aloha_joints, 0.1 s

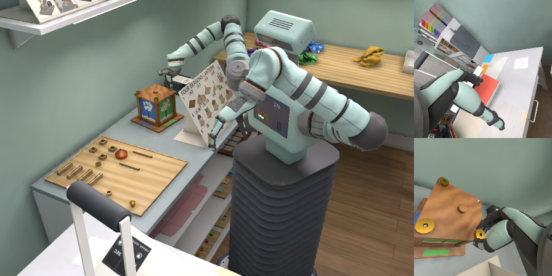R joints 74 141 -104 122 -140 82 -92, 149 -648 196, 0 1 -100, -24 -97 -1, 17, tips 11 24 104, 19 53 105, 5 55 105. L joints 114 80 -65 97 131 -113 81, 470 260 512, 0 0 -100, -100 0 0, 81, tips 13 10 103, 18 -89 104, 3 -90 105. Torso joints 309. Base. Camera 952 886 1036, -46 -69 -55, -83 55 0
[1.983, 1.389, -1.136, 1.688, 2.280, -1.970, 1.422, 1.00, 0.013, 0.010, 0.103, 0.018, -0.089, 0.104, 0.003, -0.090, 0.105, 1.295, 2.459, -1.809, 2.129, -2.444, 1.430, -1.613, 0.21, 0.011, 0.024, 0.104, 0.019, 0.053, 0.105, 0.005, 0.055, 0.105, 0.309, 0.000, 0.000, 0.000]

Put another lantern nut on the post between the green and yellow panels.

[1.986, 1.388, -1.136, 1.685, 2.282, -1.973, 1.422, 1.00, 0.013, 0.010, 0.103, 0.018, -0.089, 0.104, 0.003, -0.090, 0.105, 1.229, 2.474, -1.817, 2.089, -2.407, 1.333, -1.585, 0.03, 0.012, 0.036, 0.101, 0.019, 0.048, 0.104, 0.005, 0.049, 0.103, 0.308, 0.000, 0.000, 0.000]
